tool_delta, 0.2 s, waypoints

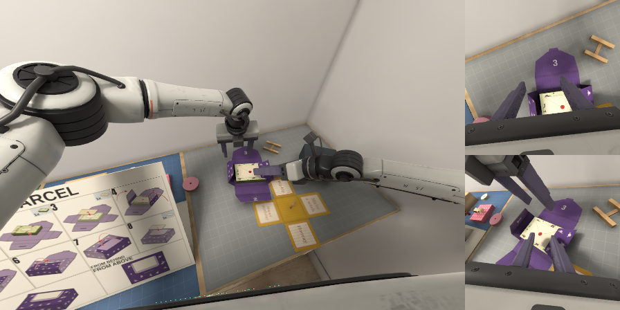R 104 459 335, -65 64 41, 74 42 52, 36. L 18 451 416, 3 96 27, 100 -5 8, 80. Base. Camera 1365, 0 75 67, 100 0 0

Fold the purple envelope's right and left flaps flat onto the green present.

R499501501500500500501 L486491488498494500500 B500500500
